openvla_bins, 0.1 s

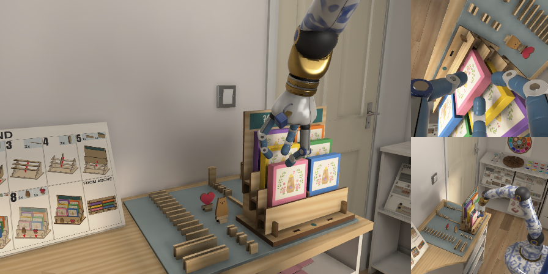R 170 38 641, -12 87 48, -46 -48 75, 36, tips 0 -27 147, 22 13 147, -22 13 147. Base. Camera 382, -1 -98 -19

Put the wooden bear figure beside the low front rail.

114 135 125 131 129 125 95 128 128 128 128 128 128 128 128 128 128 128 128
